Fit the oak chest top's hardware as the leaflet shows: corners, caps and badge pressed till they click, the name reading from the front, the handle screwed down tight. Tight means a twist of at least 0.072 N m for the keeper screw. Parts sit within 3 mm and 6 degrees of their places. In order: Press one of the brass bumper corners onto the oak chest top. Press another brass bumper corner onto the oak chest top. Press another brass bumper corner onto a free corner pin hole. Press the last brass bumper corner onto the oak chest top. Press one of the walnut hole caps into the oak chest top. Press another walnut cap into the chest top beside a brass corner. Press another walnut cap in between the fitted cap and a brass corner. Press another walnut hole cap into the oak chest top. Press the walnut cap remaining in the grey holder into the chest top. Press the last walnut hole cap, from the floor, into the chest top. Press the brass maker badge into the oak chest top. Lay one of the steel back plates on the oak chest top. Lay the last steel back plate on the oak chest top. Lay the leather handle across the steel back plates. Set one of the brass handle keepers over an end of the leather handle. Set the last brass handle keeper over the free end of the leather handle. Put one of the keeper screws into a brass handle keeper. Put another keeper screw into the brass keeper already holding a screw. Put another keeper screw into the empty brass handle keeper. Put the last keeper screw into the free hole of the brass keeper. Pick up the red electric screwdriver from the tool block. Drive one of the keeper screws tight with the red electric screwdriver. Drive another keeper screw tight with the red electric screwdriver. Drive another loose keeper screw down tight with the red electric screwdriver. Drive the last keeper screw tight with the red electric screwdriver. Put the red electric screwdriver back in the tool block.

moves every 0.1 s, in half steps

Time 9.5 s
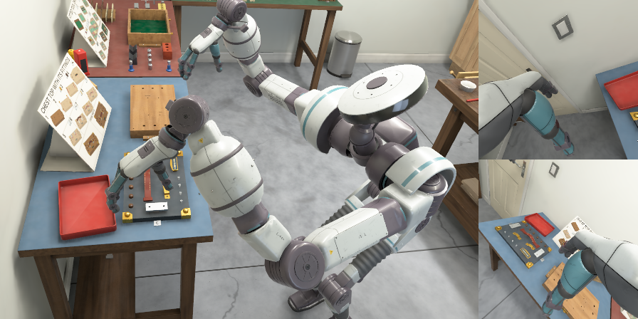C540 R483697605500600501414500448119t521486652i530630654m506630655e544736668 L456695440500600500586500551119t521514652i530370654m506370654e553715408

hold
R500498500 L500496500
R500490500e497494497 L500488500e497496508
R501480502e494486496 L501480502e497492514
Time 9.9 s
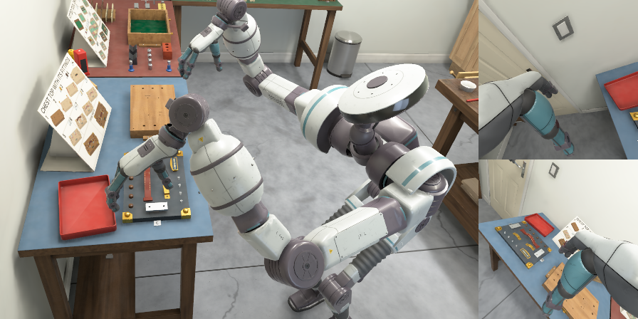C540 R483695605500600501414500448119t521486652i530630654m506630655e543736668 L456693440500600500586500551119t521514652i530370654m506370654e553715409

R503472501e497478497 L501470502e498482516
R502466499e497470499 L502466499e499474513
R502458499e495462498 L502456499e500466515
R500450500e495454498 L503448501e498460516
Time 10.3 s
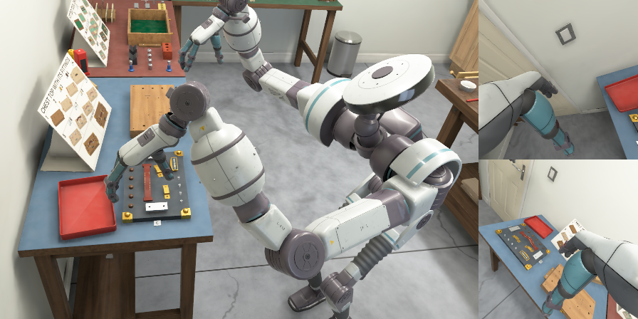C540 R483687605500600501414500449119t521486652i530630654m506630655e542729667 L456684440500600500586500551119t521514652i530370654m506370654e553709412

R500448500e496452500 L501448502498500501500e500456515
R500450500e496452500 L500450500e501458513
R500452500499500503500e497456499 L499454498e500458511
R499460498e500462500 L500460500e502462510
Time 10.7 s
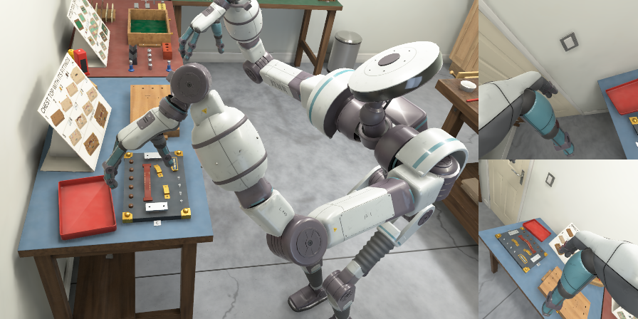C540 R483676605499600500414499449119t521486652i530630654m506630655e541719667 L456674440500600499586501551119t521514652i530370654m506370654e552700415

R500462500e500462500 L500460500e501462508
R500464500e500464500 L501462502e501466508
R500464500e497464499 L500464500e503468507
R500462500e497464499 L500462500e503464507
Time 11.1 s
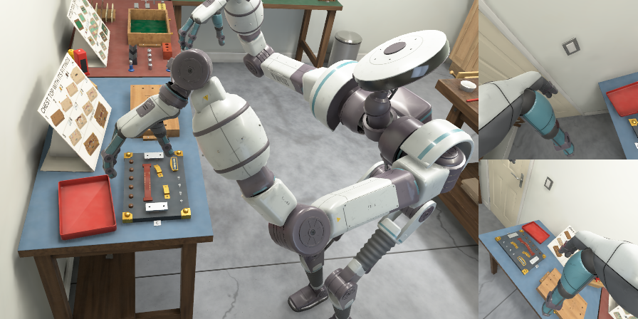C540 R483669605499600500414499449119t521486652i530630654m506630655e541711667 L456665440500600499586501551119t521514652i530370654m506370654e553692417

R500460500e500462500 L500460500e503462507
R500460500e500460500 L500460500e503462507
R500460500e500462500 L500458500e503462507
R500464500e500466500 L500462500e505464507
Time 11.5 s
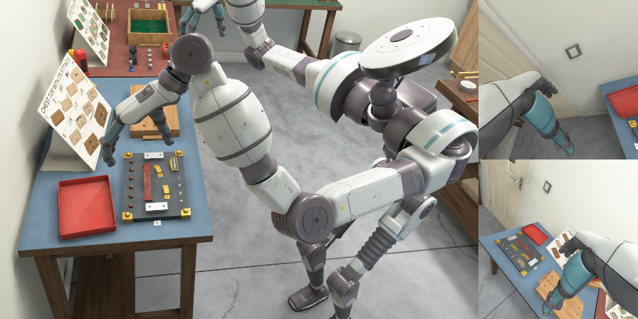C540 R483660605499600500414499449119t521486652i530630654m506630655e541703667 L456657440500600499586501551119t521514652i530370654m506370654e553684419

R500464500e502464499 L501462502e505464507
R500462500e502462499 L500460500e505462507
R500458500e502460499 L500458500501500502500e506462508
R503456501e502458499 L503456501e506458508
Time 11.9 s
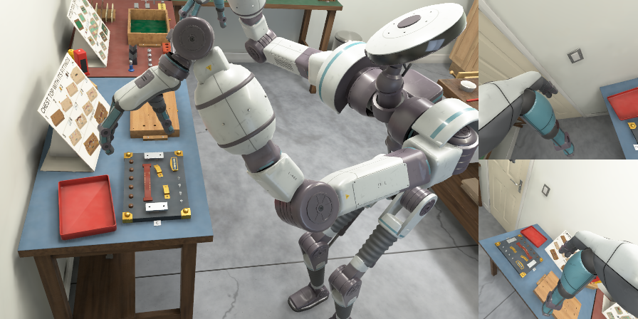C540 R483652605499600500414499449119t521486652i530630654m506630655e541695667 L457648440499600500586501551119t521514652i530370654m506370654e554676421

R503454501e503456501 L503452501e506452510
R502456499e503456501 L501454502498500501500e507452512
R500456500e504456500 L501454502e509452511
R500458500e507458501 L500458500e512452512
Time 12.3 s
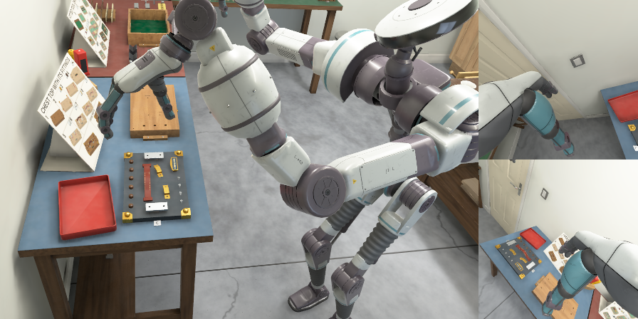C540 R483642605499600500414499449119t521486652i530630654m506630655e542685667 L457638440498600499586502551119t521514652i530370654m506370654e556665423

R500454500498500501500e508454503 L502452499e512448514
R502456499e508456503 L500454500e513448516
R503456501e508456503 L500458500e515452515
R500462500e508458503 L500464500e516454517
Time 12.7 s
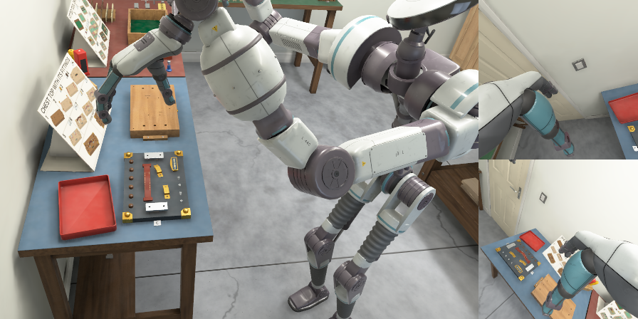C540 R484633605499600500414499449119t521486652i530630654m506630655e543675668 L457628440499600499586502551119t521514652i530370654m506370654e559654426

R497462499e510456504 L500464500e517454521
R497468499e512458504 L497472499500500500500e521456524
R497476499502500499500e515464505 L497482499e523462525
R497488497e510476502 L497496499502500499500e517478521
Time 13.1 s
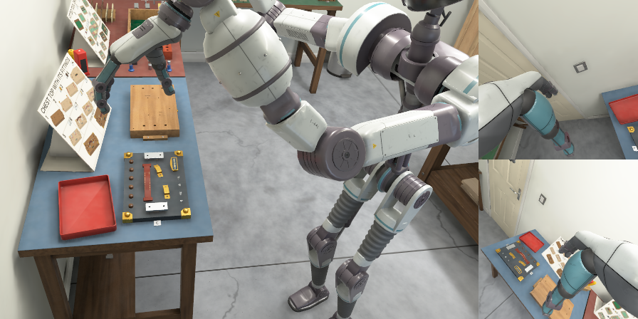C540 R483627605499600500414500449119t521486652i530630654m506630655e546666669 L457623440499600499586501551119t521514652i530370654m506370654e563645431

R497498497 L497508497e504496514
R497506497 L494516496501500497500
R495500498500500500500
L500488500
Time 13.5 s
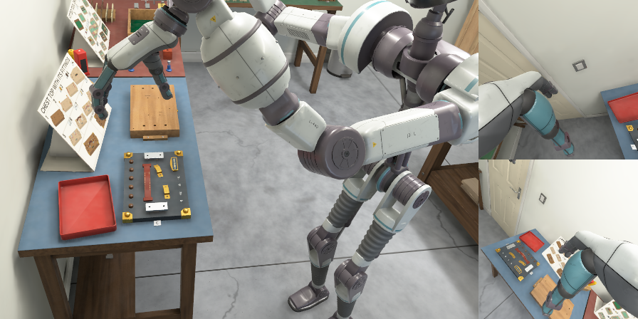C540 R482628604500600501414501449119t521486652i530630654m506630655e546665669 L455625440501600500586499551119t521514652i530370654m506370654e564645433

hold
hold
hold
B499497500
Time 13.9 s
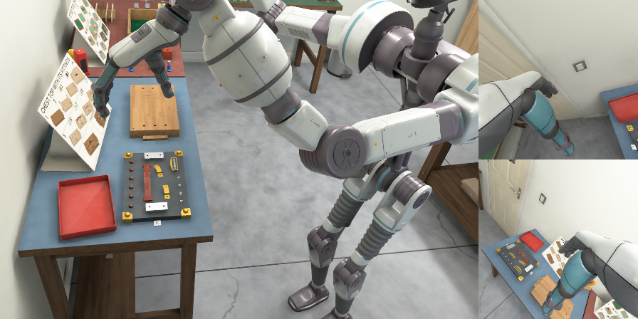C540 R483627605500600501414500449119t521486652i530630654m506630655e546664669 L456625440500600500586500551119t521514652i530370654m506370654e564645433

R500498500 B499494500
B498491500
B498488500
B497484500
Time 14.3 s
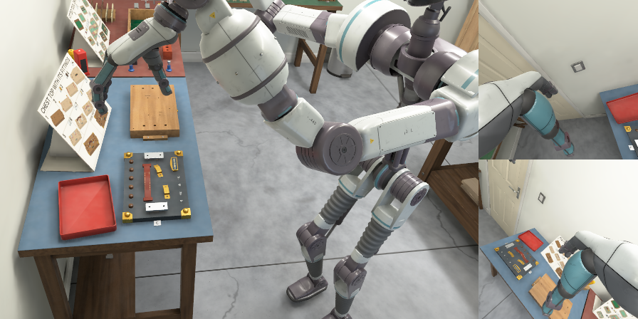C540 R481627608500600501414500449119t521486652i530630654m506630655e545664672 L455625444500600500586500551119t521514652i530370654m506370654e562645436

B496481500
B496479500
L499498503 B496477500
B495474500
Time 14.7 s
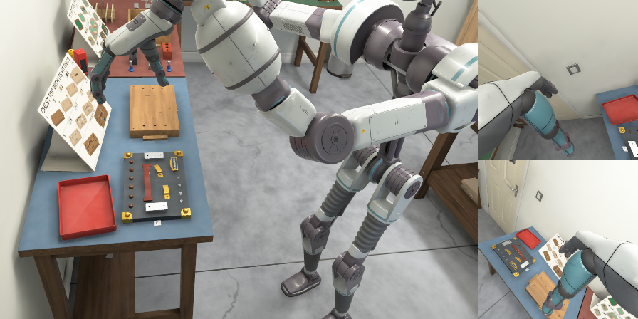C540 R478627617500600501414500449119t521486652i530630654m506630655e542664681 L451625453500600500586500551119t521514652i530370654m506370654e559645445

B494472500
B494469500
B494467500
R499500503 B493466500
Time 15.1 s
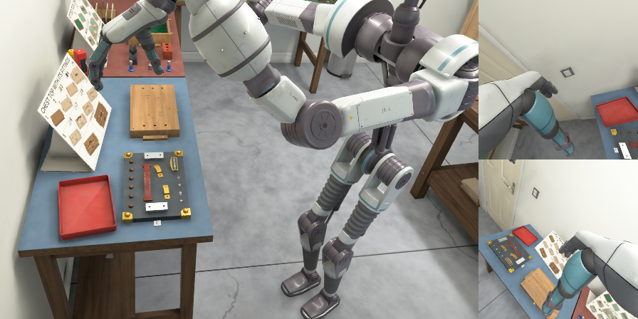C540 R474627629500600501414500449119t521486652i530630654m506630655e538664693 L447625464500600500586500551119t521514652i530370654m506370654e555645457

B493464500
B493463500
B492462500
B492461500
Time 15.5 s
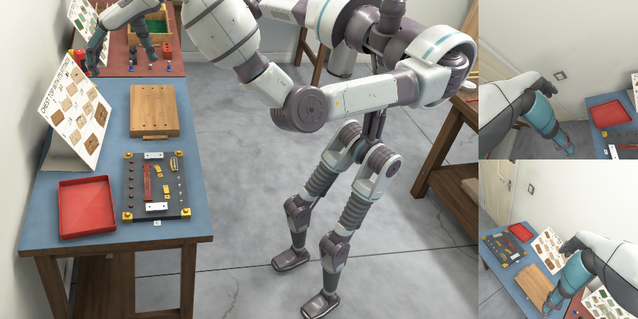C540 R468627646500600501414500449119t521486652i530630654m506630655e532664708 L441625481500600500586500551119t521514652i530370654m506370654e550645472

B492460500
B492459500
B492459500
B492460500
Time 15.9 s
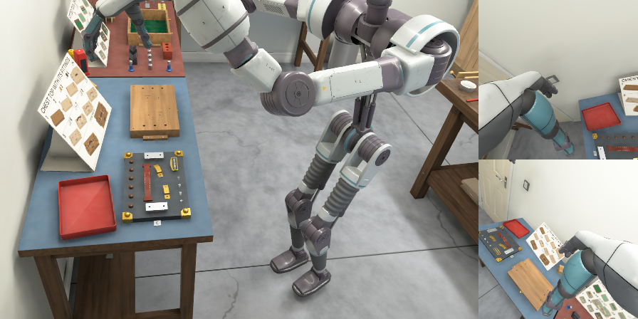C540 R463627660500600501414500449119t521486652i530630654m506630655e526664725 L436625496500600500586500551119t521514652i530370654m506370654e544645489

B492461499
B492461499
B493461500
B493462500
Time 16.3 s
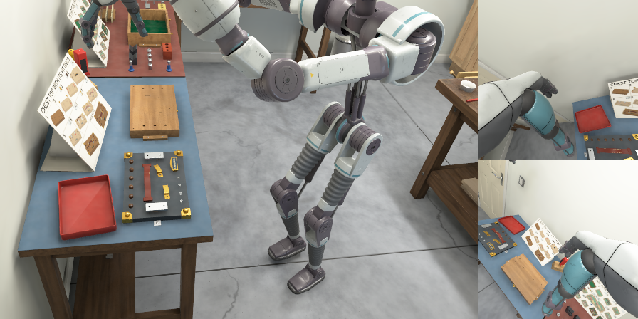C540 R456627678500600501414500449119t521486652i530630654m506630655e521664741 L430624514500600500586500551119t521514652i530370654m506370654e538645505

B493464500
B493466500
B493468500
B494469500
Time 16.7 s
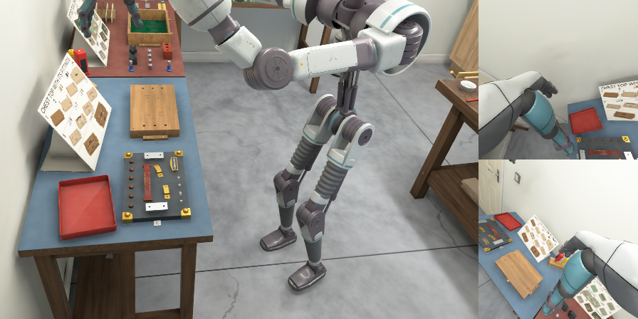C540 R451627693500600501414500449119t521486652i530630654m506630655e516664755 L424625528500600500586500551119t521514652i530370654m506370654e533645519

B495471500
B495474500
B495477500
B496479500
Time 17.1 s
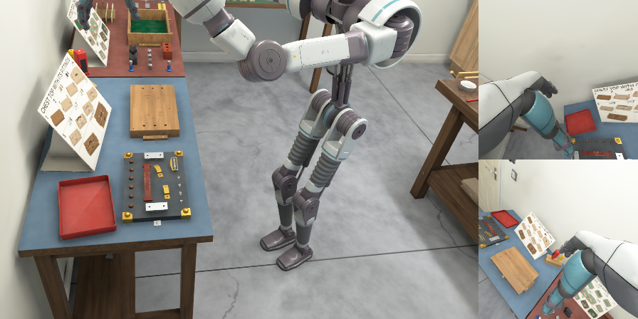C540 R447627703500600501414500449119t521486652i530630654m506630655e512664766 L420625538500600500586500551119t521514652i530370654m506370654e529645530

B496481500
B497484500
B498488500
B498491500
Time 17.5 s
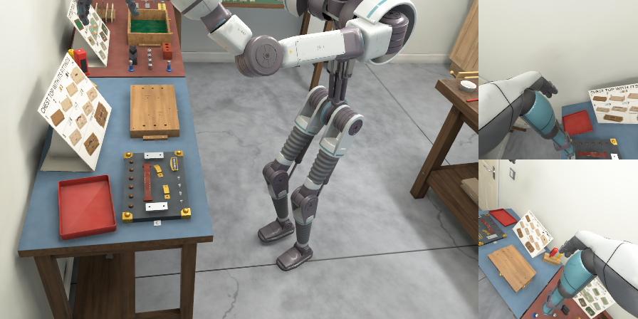C540 R445627709500600501414500449119t521486652i530630654m506630655e509664773 L418624544500600500586500551119t521514652i530370654m506370654e526645536

B499494500
hold
hold
hold
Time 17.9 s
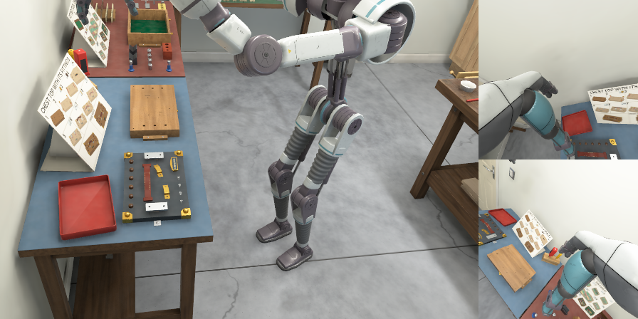C540 R445627710500600501414500449119t521486652i530630654m506630655e509664774 L418625545500600500586500551119t521514652i530370654m506370654e526644538

hold
hold
hold
hold
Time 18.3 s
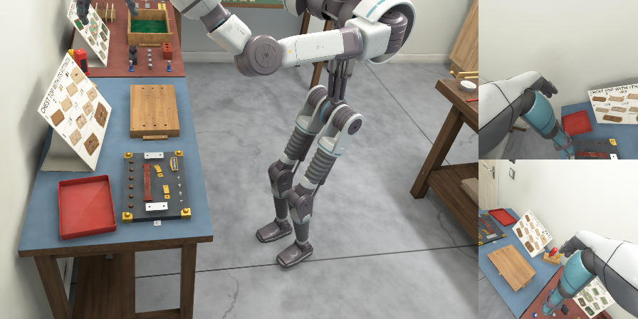C540 R445627710500600501414500449119t521486652i530630654m506630655e509664774 L418625545500600500586500551119t521514652i530370654m506370654e526645538

Ri498500500m500488500
Ri495500500m500458491
Ri493500499m501433464
Ri494500499m503440445
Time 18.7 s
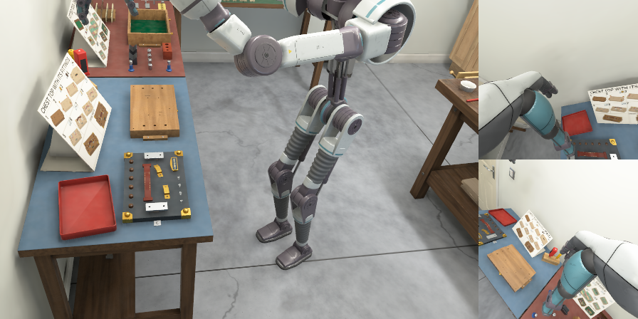C540 R445627710500600501414500449094t521486652i524629653m508573633e509664774 L418625545500600500586500551119t521514652i530370654m506370654e526645538

Rm501468454
Rm500491478
Rm501497491
Rm501499494
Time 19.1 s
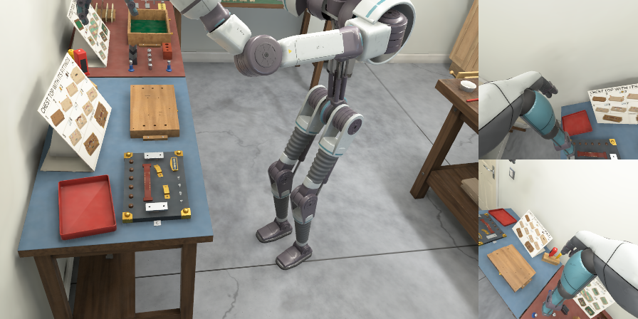C540 R445627710500600501414500449085t521486652i522629653m508554597e509664774 L418625545500600500586500551119t521514652i530370654m506370654e526645538

hold
hold
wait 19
R499502498
R496506495
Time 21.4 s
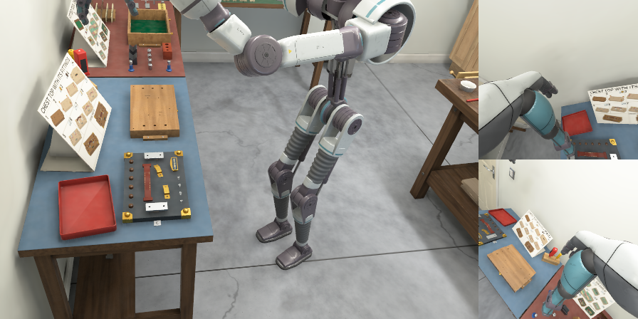C540 R445627709500600501414500449085t521486652i522629653m509554593e509664774 L418625545500600500586500551119t521514652i530370654m506370654e526645538

R492512490499502498500
R488516486498504496500e496508495
R485520480498504496500e488512488
R481526475498504496500e488514488
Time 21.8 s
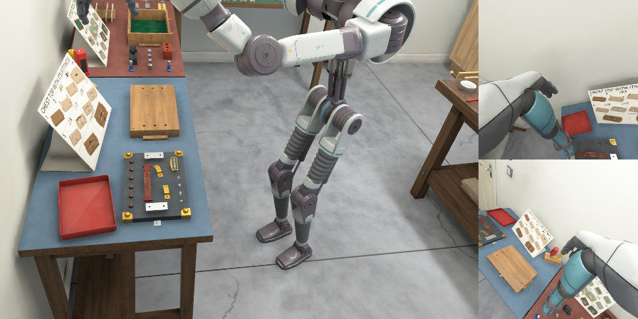C540 R442631706502600500413502451085t521486652i522629653m509554593e508665773 L418624545500600500586500551119t521514652i530370654m506370654e526644538

R479534470498504496500e491516489
R477538466496506495500e489518485
R477542460496506495500e489520483
R476548454498506494500e485518480
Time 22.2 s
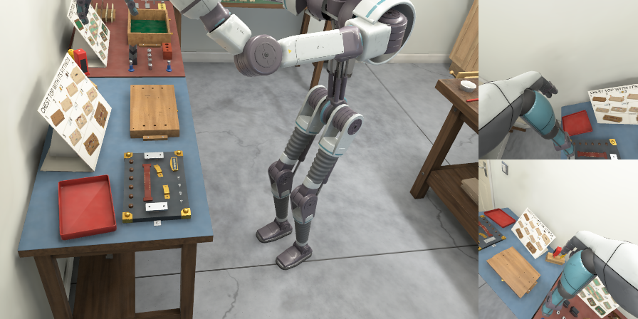C540 R437639698506600498411505455085t521486652i522629653m509554593e505669770 L418624545500600500586500551119t521514652i530370654m506370654e526644538

R474552448498506494500e484522478
R473556442498506494500e483524475
R473558435498506494500e480526472
R474562428498506494500e479526470
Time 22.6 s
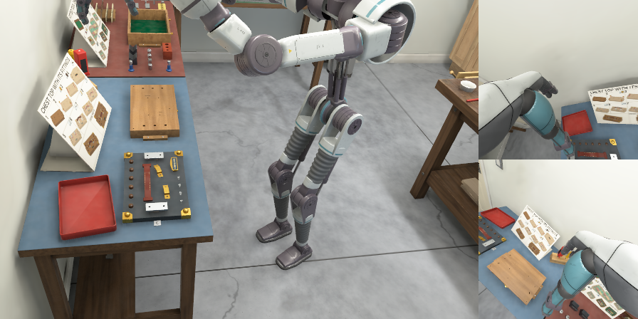C540 R432652686511599496409509459085t521486652i522629653m509554593e502672765 L418625545500600500586500551119t521514652i530370654m506370654e526644538

R477566423496506495500e478528468
R481566417497506497500e477526466
R485570413498506496500e476526462
R487568408499506498500e475522461
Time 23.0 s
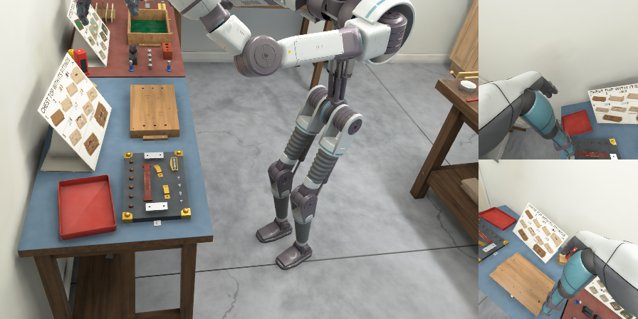C540 R428666668515599495408512463085t521486652i522629653m509554593e496678758 L418625545500600500586500551119t521514652i530370654m506370654e525645538

R491568402499504498500e477520460
R498572397499502498500e476520458
R502572395497502499500e474518459
R508572395498502501500e474516459
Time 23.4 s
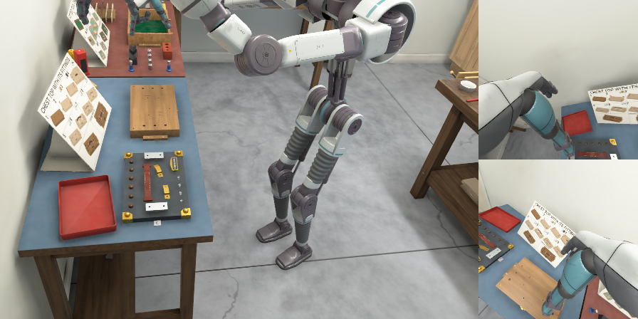C540 R428682647516598495407514465085t521486652i522629653m509554593e490681748 L418625545500600500586500551119t521514652i530370654m506370654e526644538

R512570395e473512457
R517564395499500503500e474506454
R525566394499498503500e474506452
R531564398500498504500e474504454
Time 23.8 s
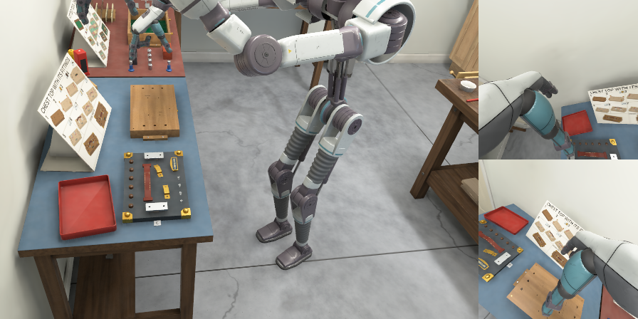C540 R432696624515599495407513464085t521486652i522629653m509554593e484683738 L418624545500600500586500551119t521514652i530370654m506370654e526644538

R533564402500498504500e474502454
R534560405500496504500e474498454
R539560412500496506500e477496455
R543558417500494506500e478494457
